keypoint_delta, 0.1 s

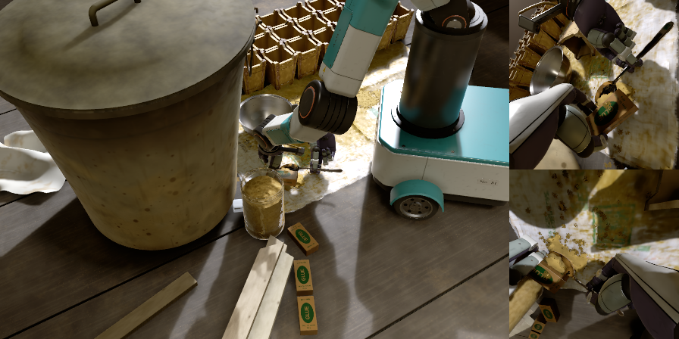R 128 1148 1086, -15 23 -96, 7 97 22, 0, tips 15 41 121, 24 53 121, 6 55 122, -8 29 64, -17 31 56. L 1 1150 1073, -16 96 -24, -18 -27 -95, 36, tips 15 -19 122, 24 -71 123, 6 -71 122, -8 -28 65, -16 -31 57. Camera 1204, -3 72 69, 100 4 0

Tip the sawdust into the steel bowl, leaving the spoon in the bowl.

R516492499494473498491474494t502511495i499495498m500495498r500500499l500500501 L512473497502505514497497486t501490498i499508499m500504499r500500498l501500501
